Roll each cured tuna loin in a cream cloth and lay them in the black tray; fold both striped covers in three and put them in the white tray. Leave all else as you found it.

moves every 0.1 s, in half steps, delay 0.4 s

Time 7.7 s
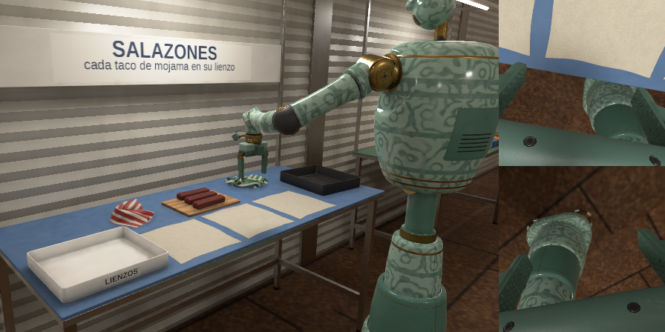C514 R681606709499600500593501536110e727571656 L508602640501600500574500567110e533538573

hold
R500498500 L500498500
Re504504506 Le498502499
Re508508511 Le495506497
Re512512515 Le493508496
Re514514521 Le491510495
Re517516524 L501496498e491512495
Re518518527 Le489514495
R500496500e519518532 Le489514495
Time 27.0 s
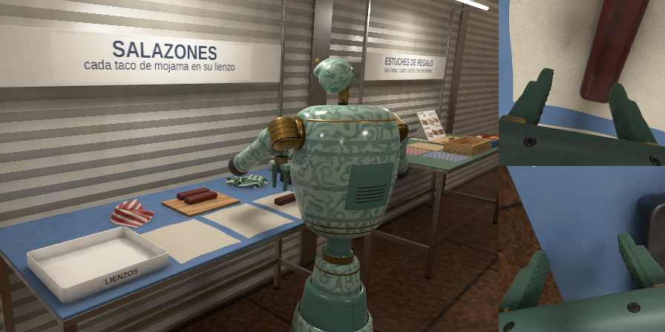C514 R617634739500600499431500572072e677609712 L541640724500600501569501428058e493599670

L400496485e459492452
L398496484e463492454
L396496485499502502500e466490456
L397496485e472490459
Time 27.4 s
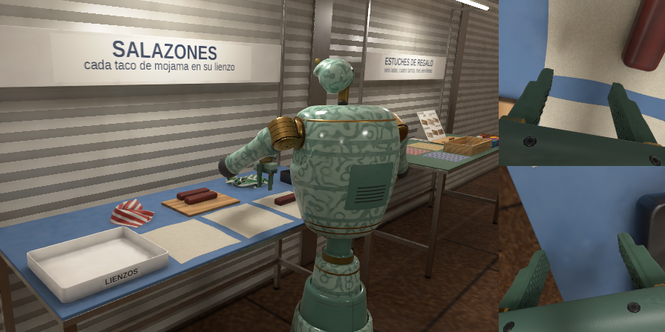C514 R617634739500600499431500572072e677609712 L522639721500600501569501428058e483598661

L399496486500500500500e476490463
L403498484e481490468
L404498485
L410496487
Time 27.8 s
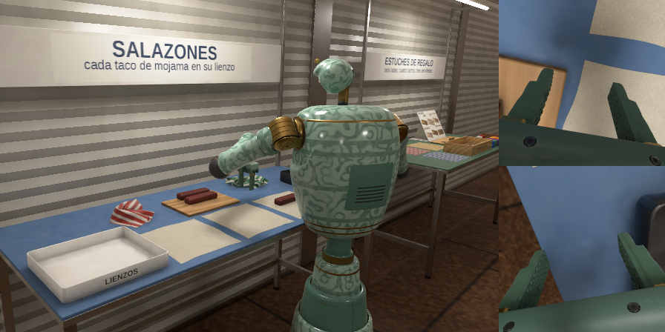C514 R617635739500600499431500572072e677609712 L500639718500600500569500428058e475596651

L416498488
L424498490
L430498491
L444498491
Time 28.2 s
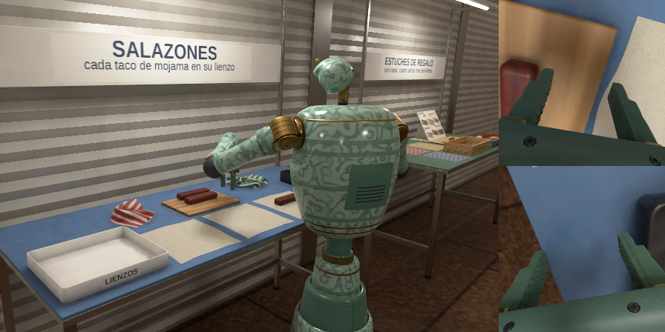C514 R617634739500600499431500572072e677609712 L479638715500600500569500427058e470594644

L454500494
L460506495
L465514498
L472524497
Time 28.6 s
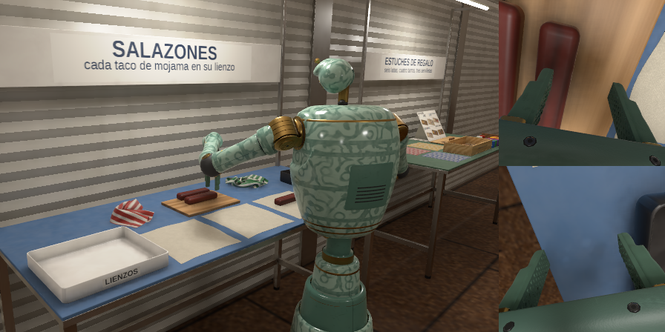C514 R617634739500600499431500572072e677609712 L462638713500600500569500427058e468592641

L480530499
L491528500
L498524499
L501524498
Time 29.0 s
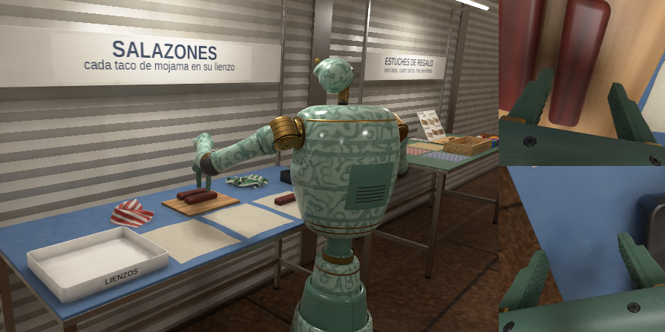C514 R617634739500600499431500572072e677609712 L452640712500600500569500427058e468591641

L501522498
L500522500
L500520500
L500512500
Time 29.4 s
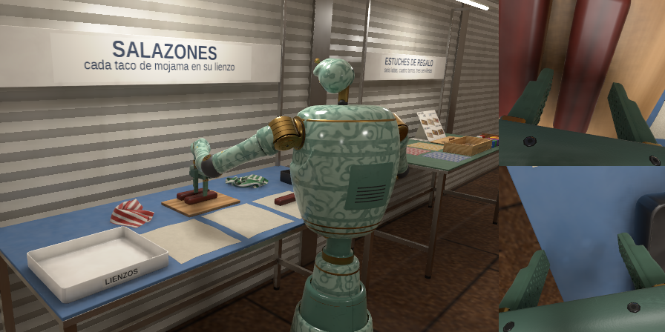C514 R617634739500600499431500572072e677609712 L450646712500600500569500428058e469593642

hold
hold
hold
hold
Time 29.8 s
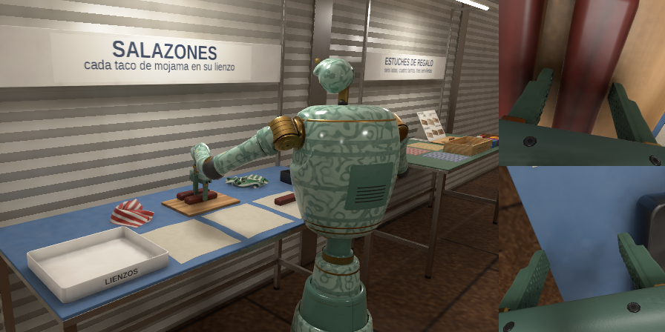C514 R617634739500600499431500572072e677609712 L450651712500600500569500428058e470595642

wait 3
L500498500500500500496
hold
L501498498500500500496
hold
L500498500500500500496
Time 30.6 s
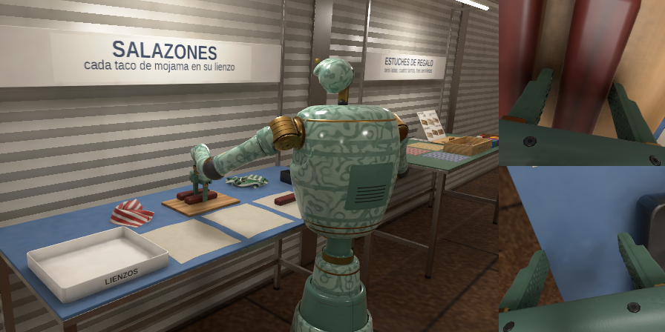C514 R617634739500600499431500572072e677609712 L450652712500600500569500428058e470595642

hold
L500500500500500500496
hold
hold
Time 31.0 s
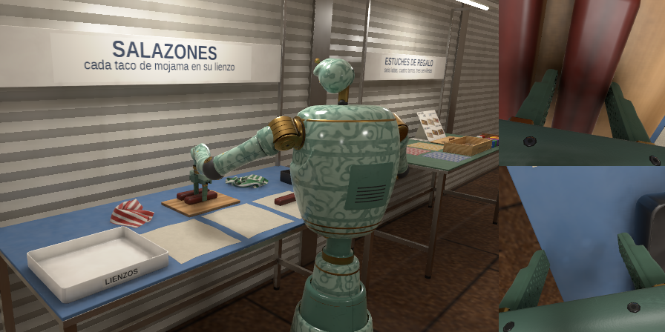C514 R617634739500600499431500572072e677609712 L450651712500600500569500428050e470595642

L501500498500500500496
hold
hold
L502472496e496498494
L505446491
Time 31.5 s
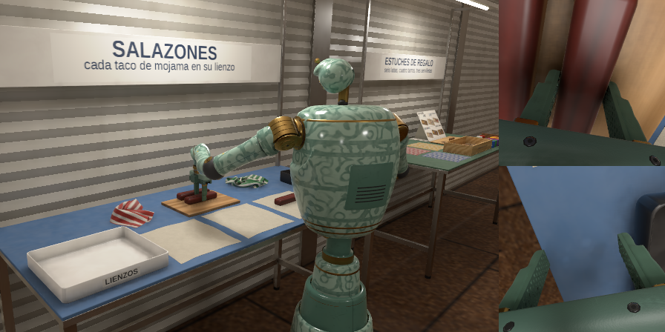C514 R617634739500600499431500572072e677609712 L450651712500600500569500428045e470595642

L504442488
L504454484500502500506
L505472478
L505490469500500500500
L503498454
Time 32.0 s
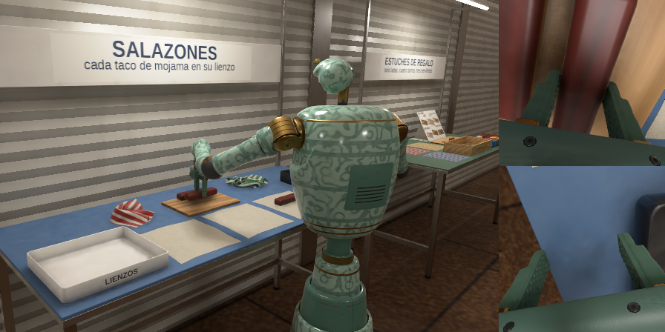C514 R616634739500600499431500572072e677609712 L450645711500600500569500428044e469594641

L501498442
L502498431
L500500421
L498498411
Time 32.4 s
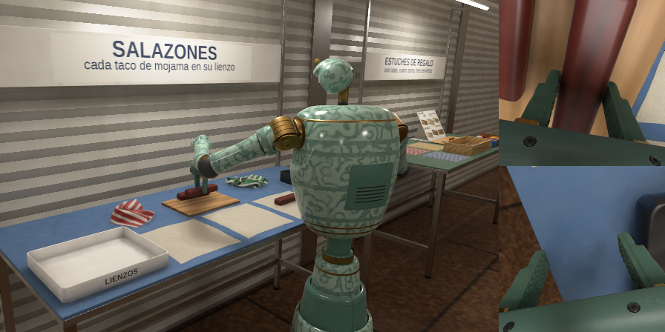C514 R617635739500600499431500572072e677609712 L451640705499600500569501427044e466592636

L497498404
L497500400e490428405
L498500395e489390416
L497500400e489332443
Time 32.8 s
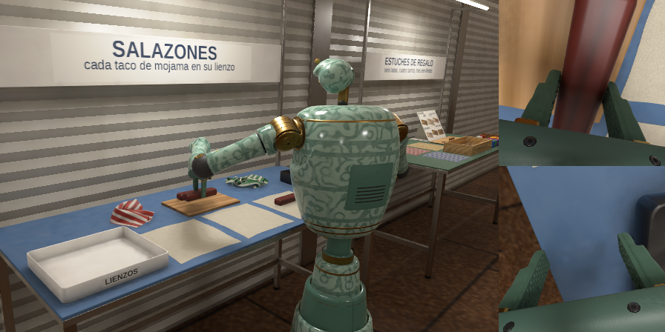C514 R617634739500600499431500572072e677609712 L451641690499600501569501427044e462588620

L499498405e496304487
L496496403e512328504
L493498400e521376502
L489498400500498500500
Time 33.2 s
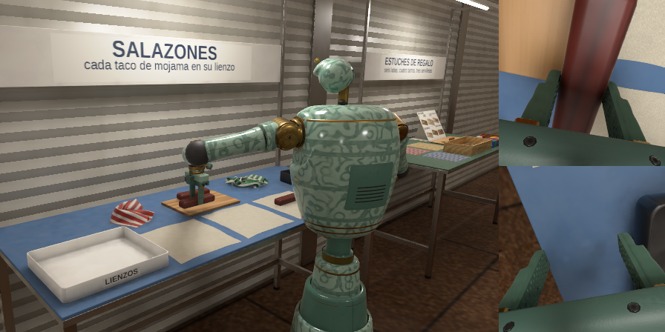C514 R616634738500600499431500572072e677609712 L450641668500600501569501427044e460571600

L491500403
L494500416
L493500422
L494502434
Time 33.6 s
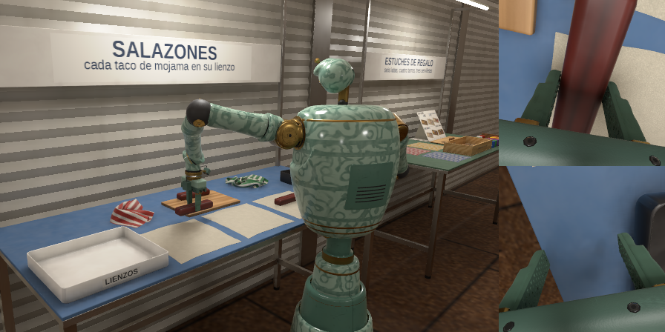C514 R617635739500600499431500572072e677609712 L449642648500600501569501427044e461537598

L494504445
L495512457
L493522465
L494530472
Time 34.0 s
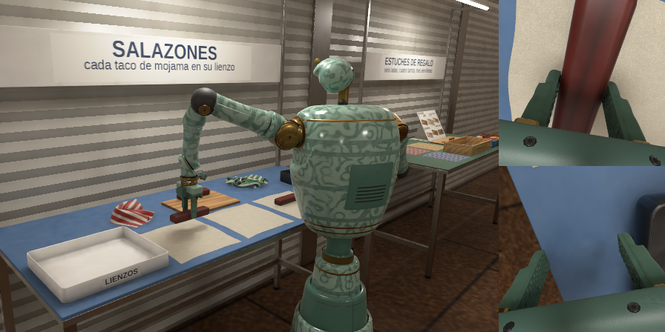C514 R617635739500600499431500572072e677609711 L447642630500600501569501428044e466527595

L497532480
L498528490
L500520496
L500514500
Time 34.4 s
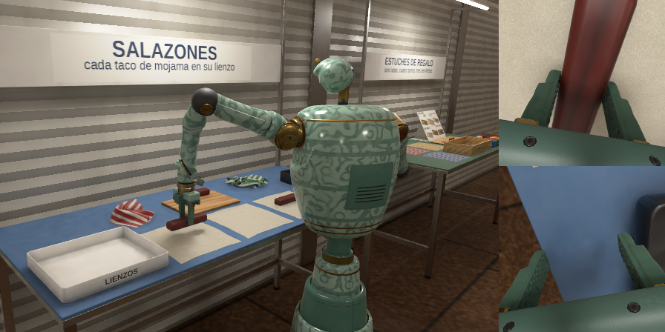C514 R617634739500600499431500572072e677609711 L446646621500600500569500428044e467527592

L500512500
L500508500
L503506499
hold
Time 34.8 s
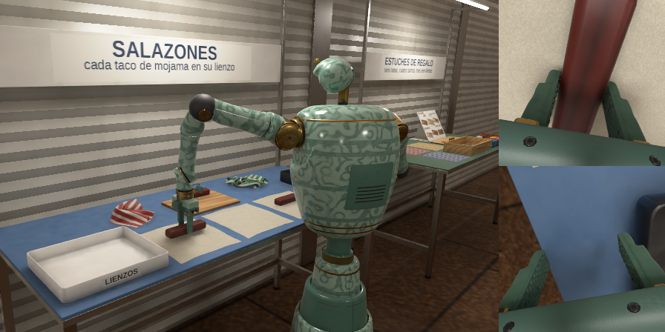C514 R617634739500600499431500572072e677609711 L445652619500600500569500428044e465532592

L500498500
hold
hold
L500500500500500500516
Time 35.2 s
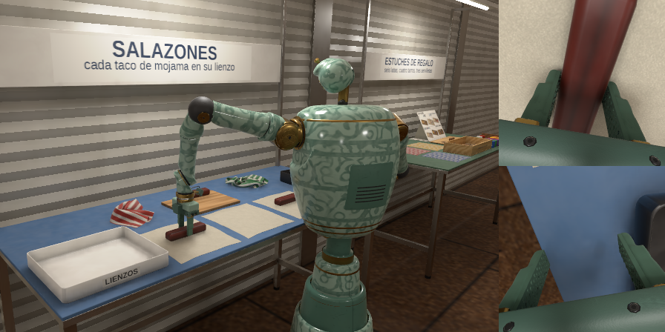C514 R617634739500600500431500572072e677609711 L445655619500600500569500428044e464534593

hold
L503498499
hold
hold
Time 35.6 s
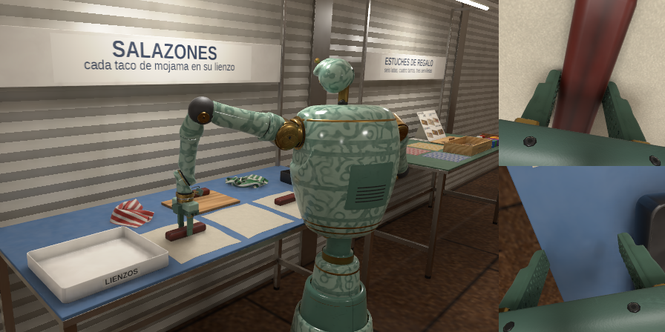C514 R617634739500600500431500572072e677609711 L445655619500600500569500428044e464534593

hold
L500478500
L500456500
L502450501
L504454502
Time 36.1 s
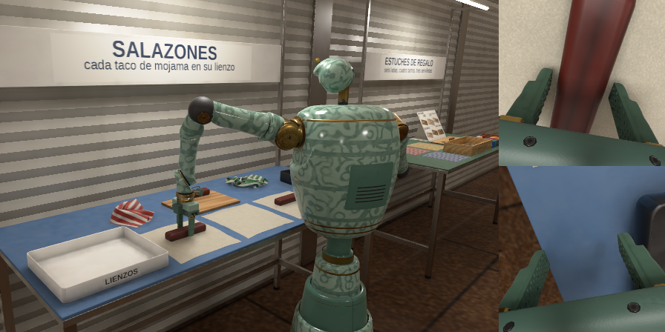C514 R617634739500600499431500572072e677609711 L445654619500600500569500428060e464534593

L503464504
L500476504
L501486512
L500492518
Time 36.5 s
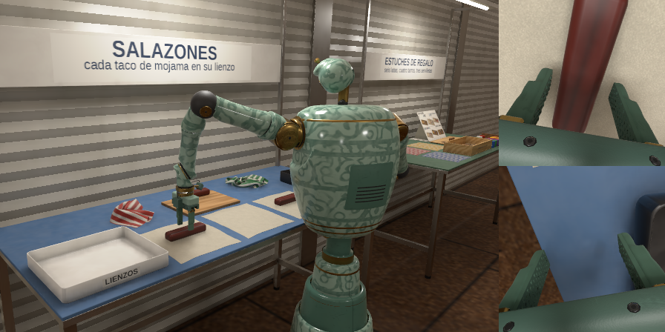C514 R617634739500600499431500572072e677609711 L445647619500600500569500428060e466528592

L498494530
L499496542500502500500
L499496554
L497496563
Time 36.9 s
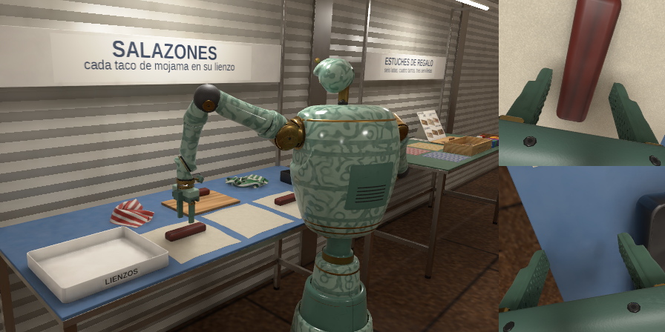C514 R617634739500600500431500572072e677609711 L445642621500600500569500428060e468524591

L496496574
L496496583500502500500
L495498588
L495498592502502501500
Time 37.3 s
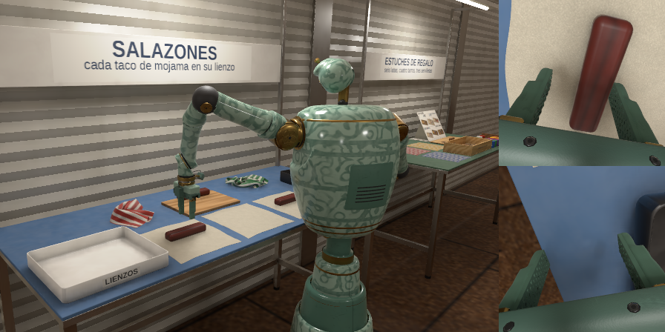C514 R617634739500600500431500572072e677609711 L445641629500600500568500427060e467525594

L496498586502502501500
L496498579
L495498572
L492498572e510686507
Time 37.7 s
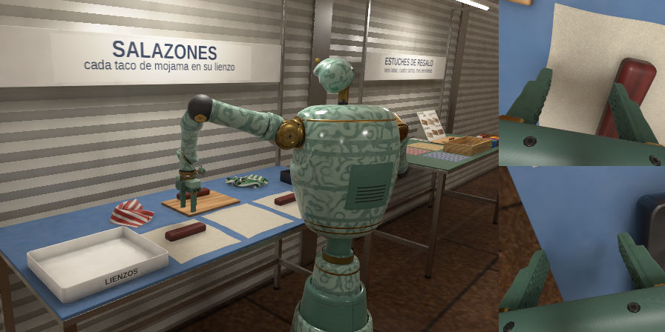C514 R617634739500600500431500572072e677609711 L444640647500600500568500426060e462534598

L491498583
L494496598
L494496605
L494496605501504503500
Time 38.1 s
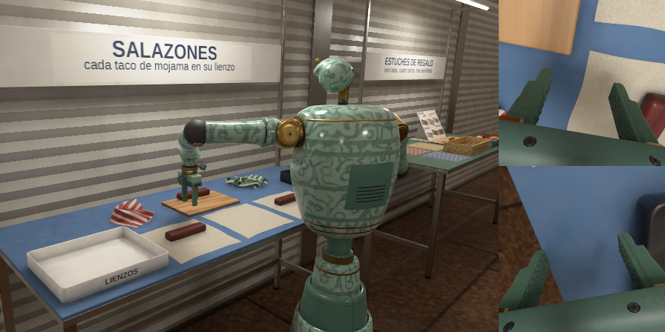C514 R617634739500600500431500572072e677609711 L444640664500600500567500426060e459559598

L494494603
L494494596
L493496588
L494496582501502503500
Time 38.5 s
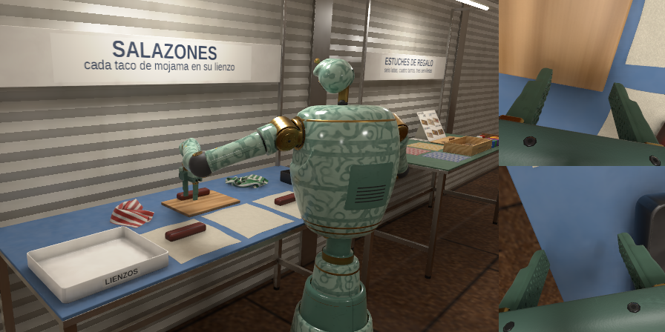C514 R617634739500600500431500572072e677609712 L442640683501600500568500426060e462586613

L493496575
L494494564501502503500
L494496555
L492500546502502501500
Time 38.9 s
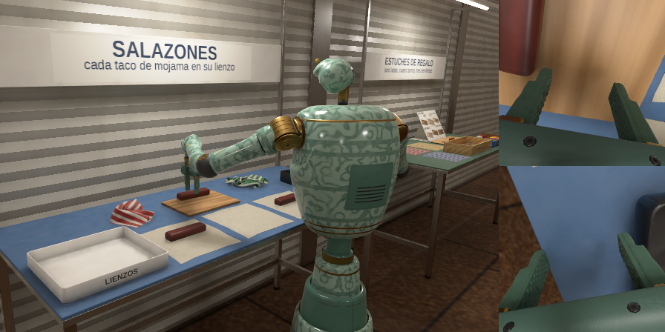C514 R617634739500600500431500572072e677609712 L441640704500600500566500425060e466591636

L493508539
L493516530
L494522524
L495522513
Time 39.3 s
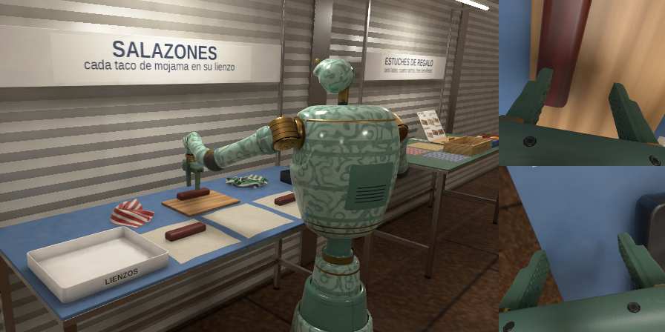C514 R617634739500600500431500572072e677609712 L440640718500600499566499424060e471589653

L497522505
L497522501
L498520499
L499520497
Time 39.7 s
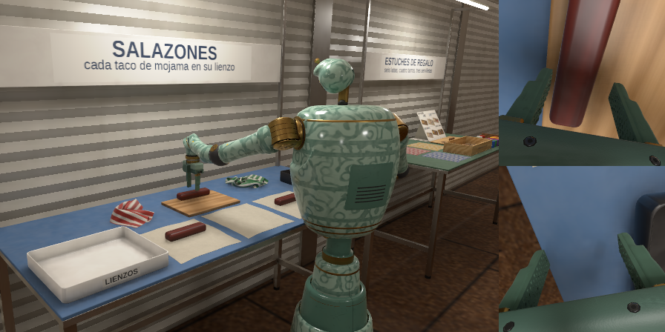C514 R617634739500600500431500572072e677609712 L440643725501600500565499424060e476586663

L500520500
L500514500
hold
hold
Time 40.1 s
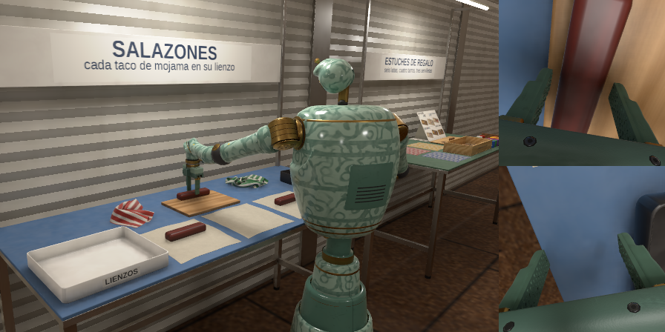C514 R617634739500600499431500572072e677609712 L439648726500600500565500424060e477586665

hold
L501500498500500500496
hold
L500498500500500500496
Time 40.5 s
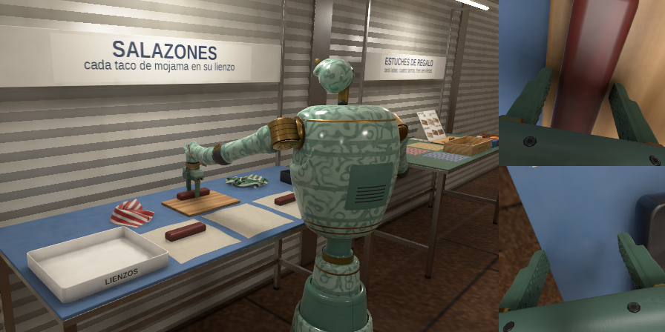C514 R617634739500600499431500572072e677609712 L439651726500600500565500424060e478586665

hold
L500498500502500501496
hold
L501500498500500500496
hold
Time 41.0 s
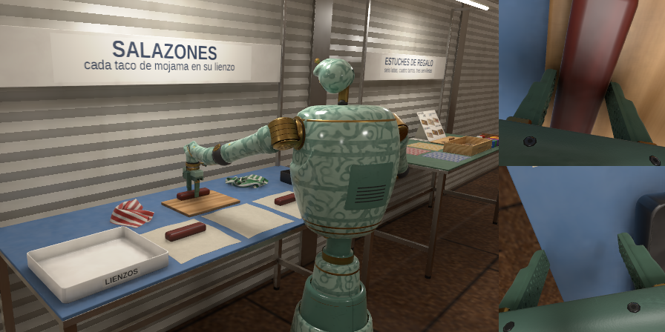C514 R617634739500600499431500572072e677609712 L439651726500600500565500424052e478586665

L501500498500500500496
hold
L500500500500500500496
hold
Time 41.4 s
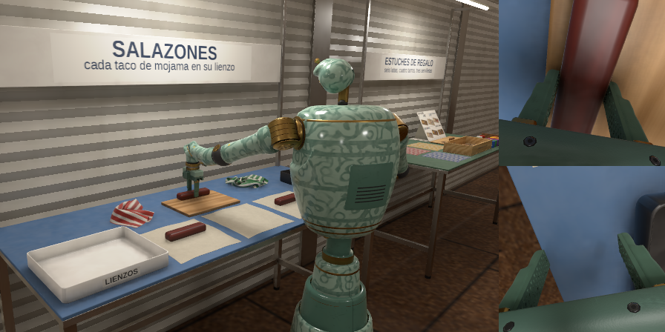C514 R617634739500600499431500572072e677609712 L439651726500600501565501424046e478587665

hold
L506478496
L512458490
L515456483500500500506
